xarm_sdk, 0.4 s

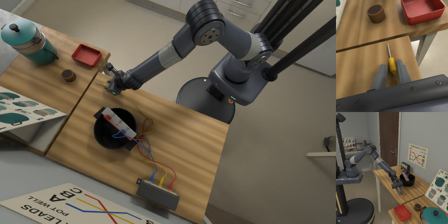R 597 -447 25, 30 -66 -69, -91 -41 0, 26. Base. Camera 696 -11 751, -27 -14 -95, -67 74 7
arm.set_servo_cartesian([596.6, -446.7, 25.0, 179.8, -46.7, -65.6])
arm.set_gripper_position(198)
base.move(0.0, 0.0, 0.0)

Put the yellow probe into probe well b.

arm.set_servo_cartesian([600.8, -456.2, 15.1, 180.2, -47.1, -65.9])
base.move(0.1, 0.0, 0.0)
